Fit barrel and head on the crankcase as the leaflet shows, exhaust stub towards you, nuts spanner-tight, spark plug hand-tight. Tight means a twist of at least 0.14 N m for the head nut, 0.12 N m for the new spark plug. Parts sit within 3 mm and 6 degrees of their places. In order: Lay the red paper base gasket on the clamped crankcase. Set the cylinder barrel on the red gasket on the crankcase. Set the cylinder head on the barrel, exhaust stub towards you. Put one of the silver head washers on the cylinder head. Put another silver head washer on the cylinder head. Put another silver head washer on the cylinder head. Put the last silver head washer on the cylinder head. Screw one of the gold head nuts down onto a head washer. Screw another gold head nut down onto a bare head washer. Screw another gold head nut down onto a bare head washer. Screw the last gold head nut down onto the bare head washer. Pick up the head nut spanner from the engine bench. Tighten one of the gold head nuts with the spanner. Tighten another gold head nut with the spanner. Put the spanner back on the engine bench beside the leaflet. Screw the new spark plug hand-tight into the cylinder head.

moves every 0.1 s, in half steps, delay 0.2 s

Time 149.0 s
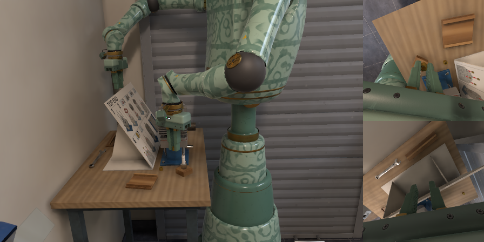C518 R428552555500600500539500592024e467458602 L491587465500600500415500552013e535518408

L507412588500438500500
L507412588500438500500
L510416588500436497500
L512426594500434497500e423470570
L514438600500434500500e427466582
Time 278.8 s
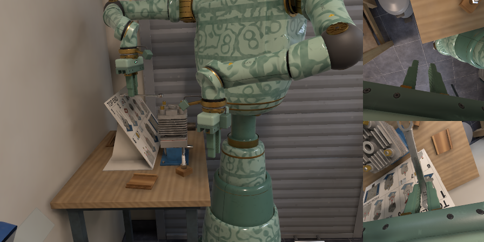C518 R455546491501600500464500407014e432471556 L520580430501600501551499586023e581505396

B500500499
B498504492
B496510479
B493517463
B491523450
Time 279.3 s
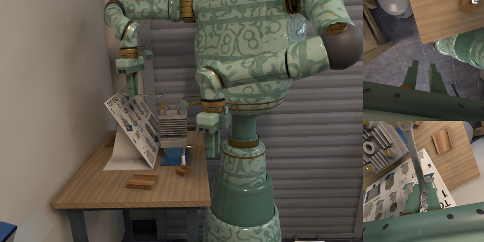C518 R455547492501600500462501407014e433471557 L519580430501600501553499585023e580505396

B490528440
B489532432
B488533429
B488533429
B488532431
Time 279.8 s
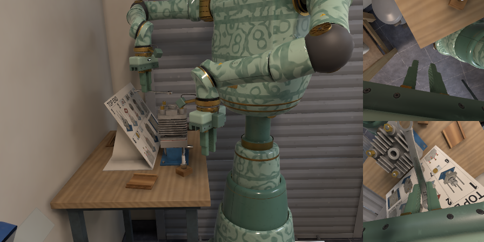C518 R467546507500600500444500417014e456471574 L516580433501600500570499572023e569505388

B489529439
B491524449
R498500501 B493518461
B495511475
hold
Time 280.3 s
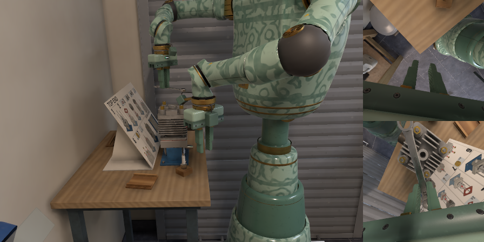C518 R482546520500600500426500432014e489471589 L514580437501600500584499554023e554505381

hold
hold
hold
hold
hold
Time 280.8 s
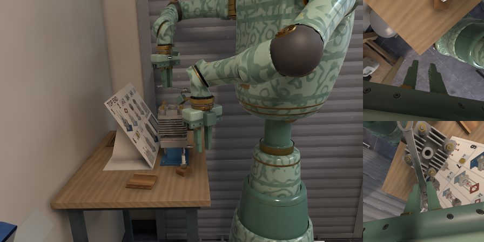C518 R484546522501600500424501434014e495471590 L513580438501600500586499552023e551505380

hold
R500500500500498500500
R499500503500488500500
R501502504500476500500
R500506507500462500500
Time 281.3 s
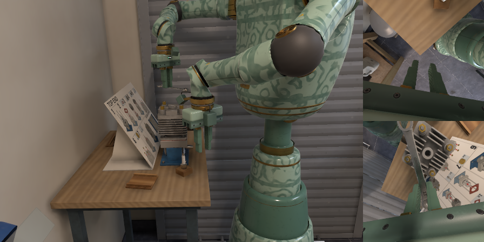C518 R484547522500600500426501433014e495471590 L513580438501600500586499552023e551505380

R498508511500448500500
R496508512500436500500
R496508512500432500500
R497510514500428500500
R497510514500428500500e503488505
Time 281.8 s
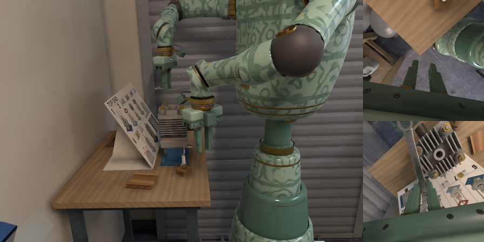C518 R483549524500600500463501407014e495470591 L513580438501600500586499552023e551505380

R497510514500430500500e503490505
R496510512500428500500e502490503
R496512512500426500500e502492503
R496510512500428500500e502492503
R499510513500430500500e502494503
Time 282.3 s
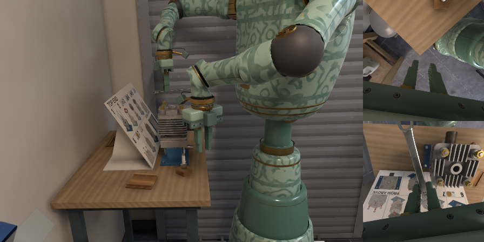C518 R482552528500600500530500405014e496468593 L513580438501600500586499552023e551505380

R499510513500428500500e502492503
R497510514500426500500e505500508
R497510514500428500500e508510512
R499512513500432500500e505510508
R498514511500438500500e505514508
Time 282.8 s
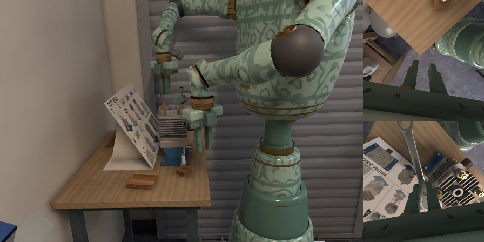C518 R481555531500600500583500444014e497466594 L513580438501600500586499552023e551505380

R498526508500458500500e501520502
R498534504500478500500e496522493
R501524502500490500500
hold
hold
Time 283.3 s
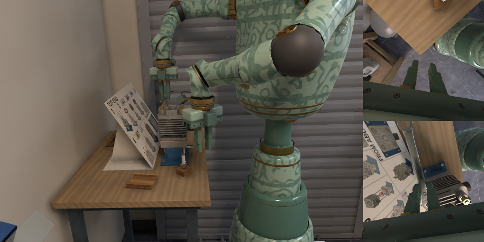C518 R481562533500600500598500481014e498471595 L513580438501600500586499552023e551505380

hold
R501498497
R499496496500498500500
R500496493
R502496492500498500500
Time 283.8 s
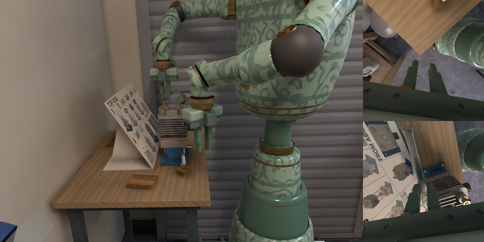C518 R481562533500600500598500482014e498471595 L513580438501600500586499552023e551505380

R503498491
R502500489
R502500489
R501498490
R501498490
